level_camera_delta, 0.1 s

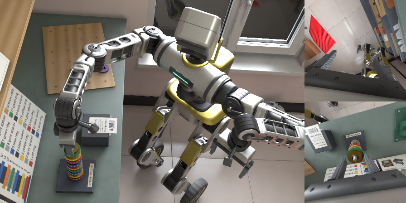R -173 1084 643, 0 100 0, 2 0 -100, 53. L 346 1038 578, 0 100 0, -72 0 69, 110. Base. Camera 1323, 7 78 62, 100 -9 0

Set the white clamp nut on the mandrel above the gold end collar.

R499473513500500500498 L500500500 B500500500
